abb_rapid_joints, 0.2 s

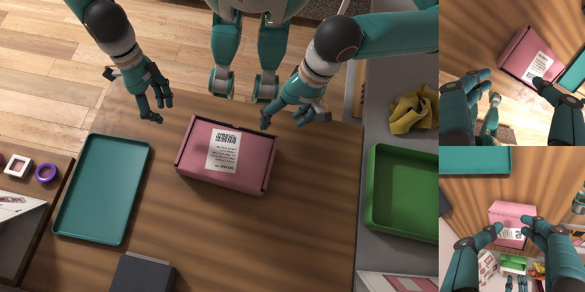R joints 129 72 -118 108 -68 43 49, 517 -174 168, 20 30 -93, -98 4 -20, 29, tips 0 -24 146, 12 23 147, -12 23 147. L joints 90 55 -54 102 -95 89 2, 520 104 191, 15 -19 -97, 43 -87 24, 70, tips 0 44 145, 12 -43 146, -12 -43 147. Torso joints 444. Base. Camera 861 19 817, -39 -6 -92, -14 99 -1
T_ROB_R: MoveAbsJ [128.8,72.2,-118.4,108.4,-67.5,42.7,49.3], vmax, fine, tool0;
T_ROB_R: g_MoveTo 29.3;
T_ROB_R: Set_thumb [0.0,-23.7,145.7];
T_ROB_R: Set_index [11.5,22.6,146.7];
T_ROB_R: Set_middle [-11.5,22.9,146.9];
T_ROB_L: MoveAbsJ [89.9,54.6,-53.6,101.7,-94.6,89.2,1.9], vmax, fine, tool0;
T_ROB_L: g_MoveTo 69.8;
T_ROB_L: Set_thumb [0.0,43.9,145.3];
T_ROB_L: Set_index [11.5,-43.0,146.4];
T_ROB_L: Set_middle [-11.5,-43.1,146.7];
Set_torso [443.7];
Set_base [0.0,0.0,0.0];

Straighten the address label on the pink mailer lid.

Stop;
